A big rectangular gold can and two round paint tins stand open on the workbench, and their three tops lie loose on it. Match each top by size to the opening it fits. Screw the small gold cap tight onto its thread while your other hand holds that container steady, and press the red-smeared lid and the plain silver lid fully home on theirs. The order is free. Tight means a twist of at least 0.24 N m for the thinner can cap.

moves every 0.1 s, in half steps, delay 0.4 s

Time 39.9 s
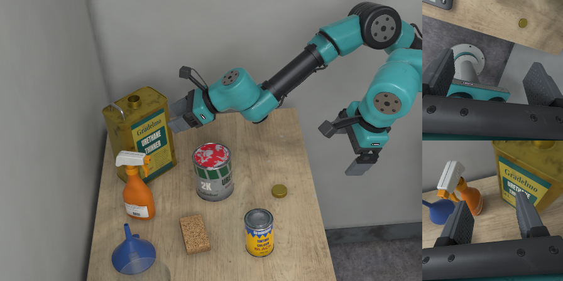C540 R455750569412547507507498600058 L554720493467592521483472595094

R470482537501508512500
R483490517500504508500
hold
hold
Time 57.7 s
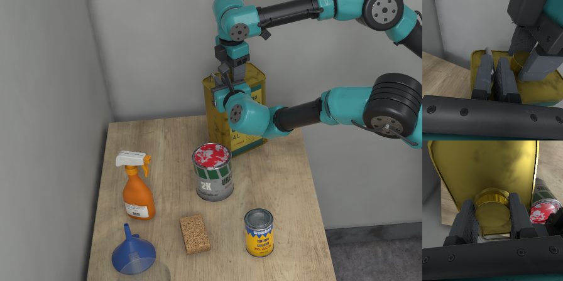C540 R498752617500600500542500409042 L487749605465507593594499535009

R498502500498606500500
R500500500500604502500
R500500500500606502500
R498500500500606500500
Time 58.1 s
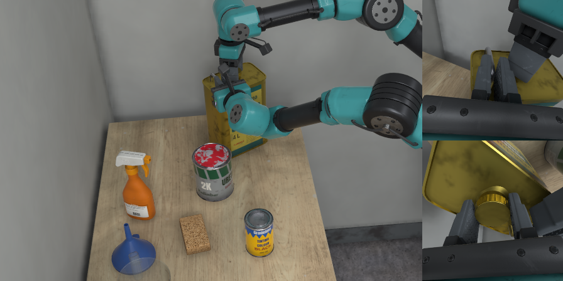C540 R498752617500600500464500407042 L487749605465507593594499535009

R498500500500606500500
R500500500500604502500
R500500500500604502500
R500500500500606500500 L502500498
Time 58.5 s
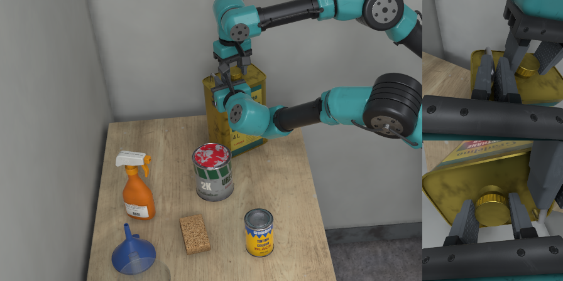C540 R498752617500600500408500460042 L488749605465507593594499535009

R498500500500604500500
R498498500500586502500
R500498500500568502500
R500498500500536500500
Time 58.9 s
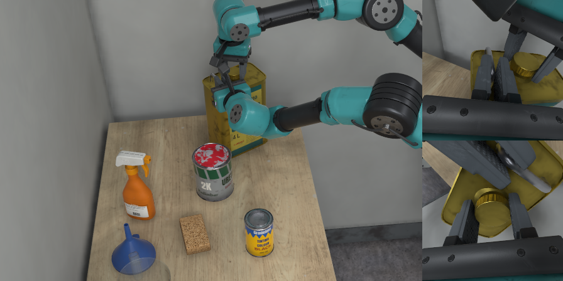C540 R498753617500600500408500538042 L487749605465507593594499535009

R498498500500512500500
hold
hold
R500498500500500500510
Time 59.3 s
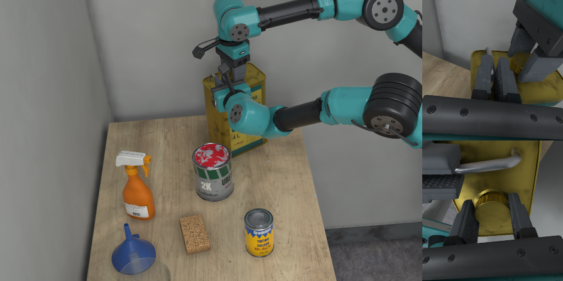C540 R498753617500600500451500587042 L487749605465507593594499535009

R500498500500500500509
hold
hold
R500500500500484500500
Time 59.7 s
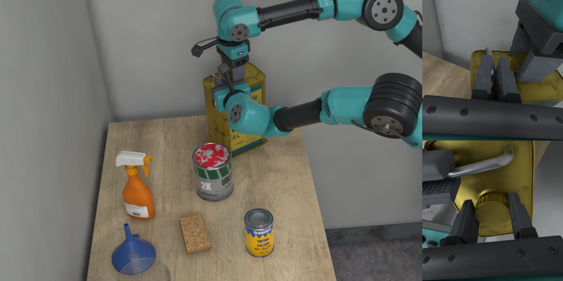C540 R498753617500600500456500590042 L487749605465507593593499535009

R500500500500456500500
R500500500500430500500
R500500500500410500500
R500500500500408500500
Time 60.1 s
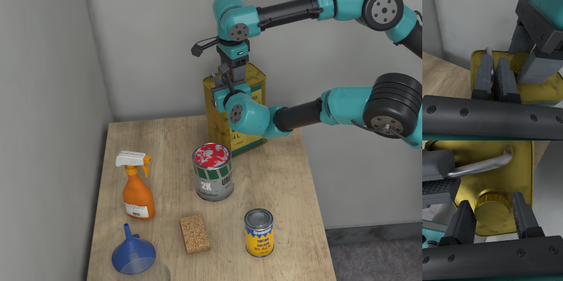C540 R498752617500600500456500590051 L488749605465507593594499535009

R500500500500422500500
R500500500500448500500
R500500500500478500500
hold
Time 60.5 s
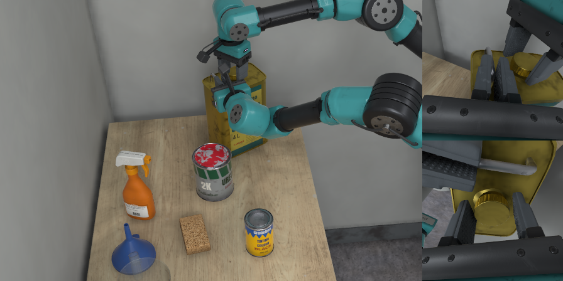C540 R497752617500600500419500559051 L488749605465507593594499535009

hold
R500500500500502500460
R500500500500500500460
R500500500500500500460
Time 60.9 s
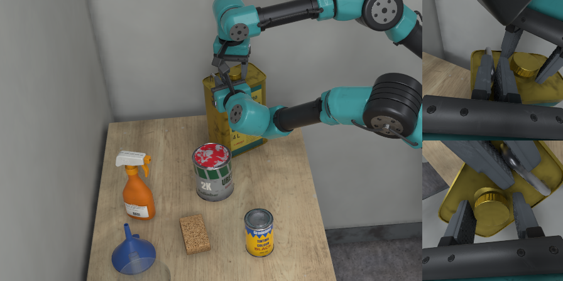C540 R497752617500600500402500521051 L488749605465507593594499535009

R500500500500500500460
R500500500500504500490
R500500500500520500490
R500500500500536500490
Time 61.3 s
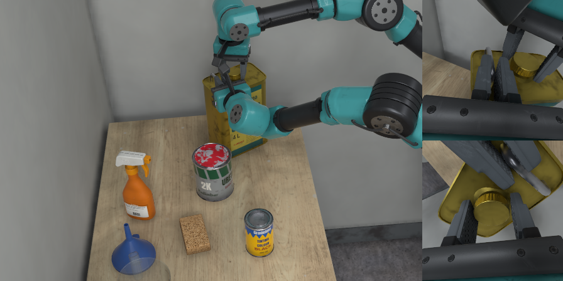C540 R498752617500600500402500521043 L487749605465507593593499536009

R500500500500554500500
R500500500500562500500
R500500500500558500500
R498500500500550500500
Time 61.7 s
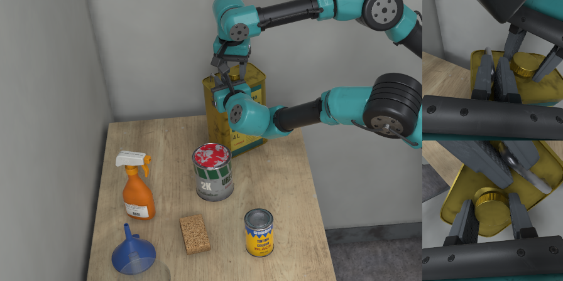C540 R498752617500600500404500528042 L487749605465507593593499536009

R498500500500540500500
R498500500500530500500
R498500502500518500500
hold
